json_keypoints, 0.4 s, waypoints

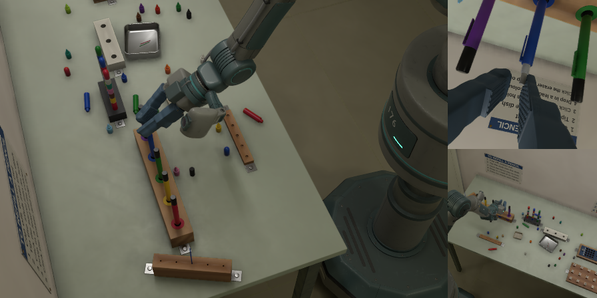R 750 -71 167, 83 9 -56, -10 99 1, 15. Base. Camera 755 701 1217, -13 -54 -83, -97 24 -1
{"arm": {"points": [651.0, -81.8, 233.5, 751.8, -88.8, 166.5, 748.3, -53.9, 166.7]}, "base": [0.0, 0.0, 0.000]}

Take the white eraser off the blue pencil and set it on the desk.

{"arm": {"points": [651.6, -82.1, 234.0, 751.5, -82.2, 166.7, 749.4, -62.2, 166.7]}, "base": [0.1, -0.1, 0.000]}
